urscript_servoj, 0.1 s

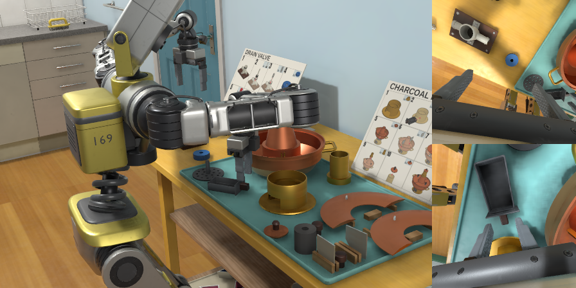R joints 91 15 -102 110 -93 79 -33, 335 3 66, 0 0 -100, 79 62 0, 42. L joints 108 82 -84 116 -77 110 -126, 337 370 248, 0 0 -100, 31 -95 0, 110. Torso joints 379. Base. Camera -314 -1312 712, 37 86 -35, 91 -42 -6
servoj([1.5799, 0.2588, -1.7755, 1.9173, -1.6267, 1.3781, -0.5750]) # right
rq_move(159) # right
servoj([1.8781, 1.4297, -1.4597, 2.0203, -1.3410, 1.9182, -2.1916]) # left
rq_move(0) # left
set_torso([0.379])
set_base([0.000, 0.000, 0.0000])

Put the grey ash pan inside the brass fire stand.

servoj([1.5417, 0.2527, -1.8088, 1.9014, -1.6741, 1.3490, -0.5741]) # right
